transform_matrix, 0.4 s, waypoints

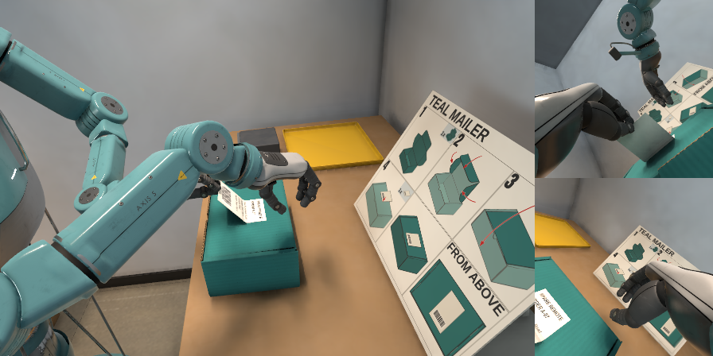R 620 -94 155, 18 21 -96, 96 18 22, 23, tips 15 27 124, 21 66 125, 5 66 125. L 490 -2 155, 91 -2 -41, -41 7 -91, 0, tips 15 -42 124, 21 -51 125, 4 -51 125. Base. Camera 516 -589 512, 11 85 -52, 98 -19 -9
right matrix: -0.224 0.958 0.178 0.620 0.960 0.185 0.212 -0.094 0.170 0.218 -0.961 0.155; gripper: 0.023; thumb: 0.015 0.027 0.124; index: 0.021 0.066 0.125; middle: 0.005 0.066 0.125
left matrix: -0.046 -0.410 0.911 0.490 -0.998 0.066 -0.020 -0.002 -0.052 -0.910 -0.412 0.155; gripper: 0.000; thumb: 0.015 -0.042 0.124; index: 0.021 -0.051 0.125; middle: 0.004 -0.051 0.125
base: 0.000 0.000 0.000

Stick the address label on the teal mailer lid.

right gripper: 0.024; index: 0.021 0.065 0.125; middle: 0.005 0.065 0.125
left matrix: -0.045 -0.408 0.912 0.530 -0.998 0.065 -0.020 -0.004 -0.051 -0.911 -0.410 0.190; thumb: 0.015 -0.048 0.122; index: 0.020 -0.050 0.125; middle: 0.004 -0.050 0.125
base: 0.000 0.001 0.000
